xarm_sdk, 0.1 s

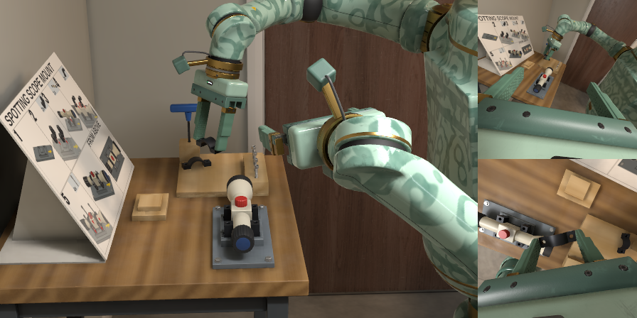R 532 -161 147, 20 13 -97, 57 -82 1, 61. L 396 285 327, 19 -96 -18, -97 -21 10, 110. Base. Camera 510 1241 666, -2 -93 -37, -100 3 -1
right.set_servo_cartesian([531.6, -160.6, 147.0, 179.2, -13.9, 35.0])
right.set_gripper_position(473)
left.set_servo_cartesian([396.2, 285.0, 326.6, 150.4, -78.1, -48.4])
left.set_gripper_position(850)
base.move(0.0, 0.0, 0.0)

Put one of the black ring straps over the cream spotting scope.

right.set_servo_cartesian([519.3, -124.6, 146.0, 180.2, -14.3, 47.8])
right.set_gripper_position(396)
left.set_servo_cartesian([396.4, 285.2, 326.5, 150.4, -78.0, -48.5])
